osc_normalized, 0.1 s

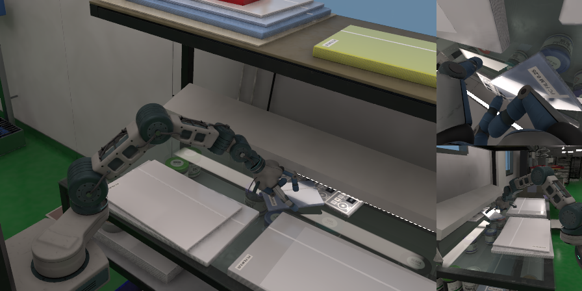R 721 -355 891, 50 -50 -71, 70 72 -2, 160, tips 0 -77 157, -24 0 98, 0 107 151, -31 0 158. Camera -451 -869 1806, 71 49 -51, 60 -80 6

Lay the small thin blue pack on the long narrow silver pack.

[-0.118, -0.076, 0.016, -0.066, 0.036, -0.008, -1.00, 0.000, 0.000, 0.000, 0.000, 0.000, 0.000, 0.000, 0.000, 0.000, 0.000, 0.000, 0.000]
